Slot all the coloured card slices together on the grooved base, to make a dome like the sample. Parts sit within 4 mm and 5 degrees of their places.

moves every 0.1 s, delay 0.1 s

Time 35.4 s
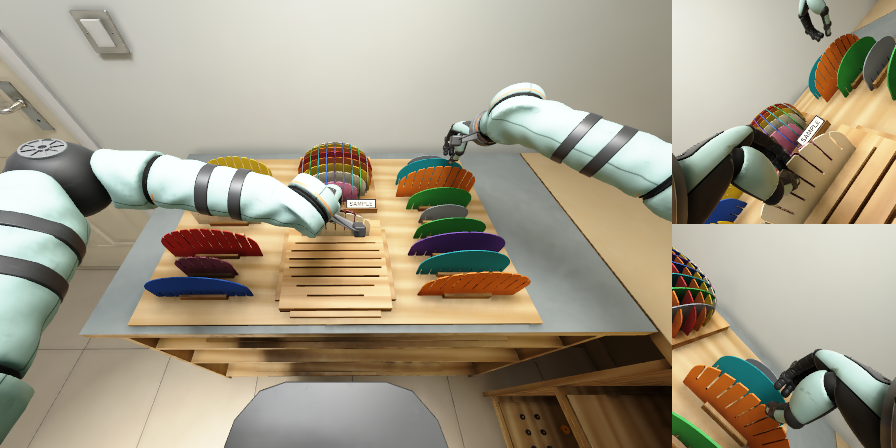C551 R575590375500599512500488599017t513525604i518554605m504554605e617549284 L504602337506599515483516403010t513470602i518447604m505448603e424548304 E500545

Li500501500
Lt499502501m499500501
Lm500500501
Li500500501
L499497499
L499490499
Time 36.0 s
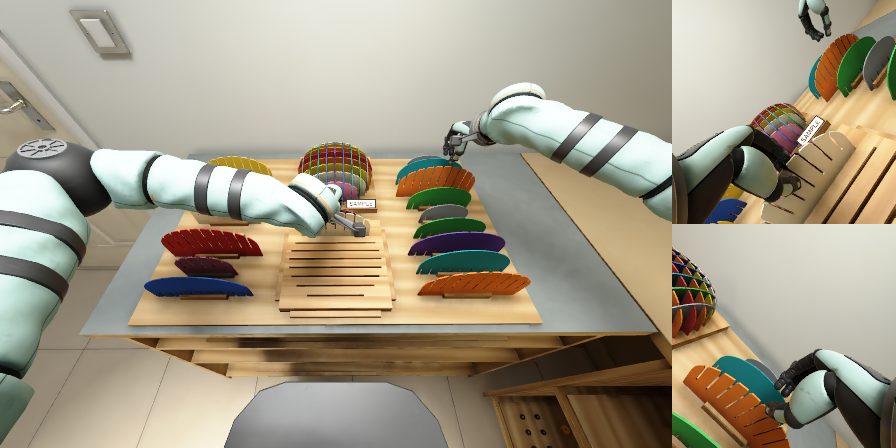C551 R575590375500599512500488599017t513525604i518554605m504554605e617549284 L504602337506599515483516403011t512473604i517449605m504450605e424548304 E500545

L499481499
L497470500e498478499
L493463503500499500500
L478470514500498501500
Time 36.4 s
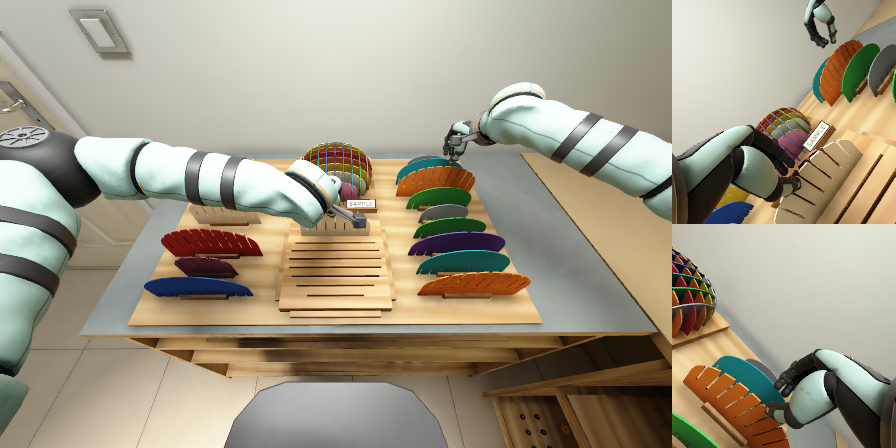C552 R575590375500599512500488599017t513525604i518554605m504554605e617549284 L504597337506599515483516403011t512473604i517449606m504450605e423542304 E500545

L463482525499497501500
L454493531499497500500
L451499532500497500500
L451502532500496501500
